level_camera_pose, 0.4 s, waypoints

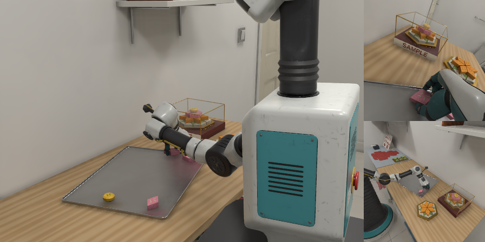R -48 583 1395, -20 97 17, 63 0 78, 16, tips 15 26 125, 15 70 126, 6 44 69, -10 40 61, -21 39 56. Base. Camera 610, -1 32 95, 100 2 0
R488646599480597517563500578016t500500500i500500500m500500500r500500500l500500500 B500500500

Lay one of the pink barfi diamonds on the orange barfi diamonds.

R493638601478597511556502583002t501506499i501493499m500500497r500501498l500501498 B500499500
